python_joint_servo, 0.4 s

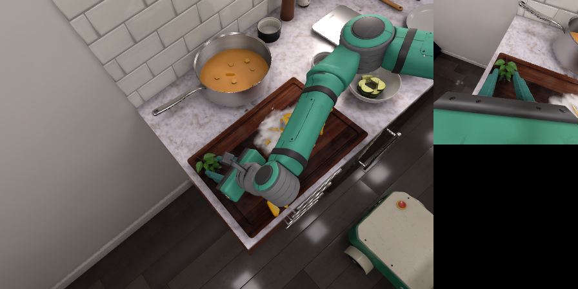R joints -14 83 -95 97 -142 92 98, 554 560 49, 69 17 -70, 24 -97 0, 43. Camera 262 646 784, 42 -16 -89, -62 -77 -15
arm.servo_j([-0.237, 1.449, -1.657, 1.700, -2.485, 1.612, 1.715])
arm.gripper.move(0.043)

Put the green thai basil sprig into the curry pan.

arm.gripper.move(0.037)
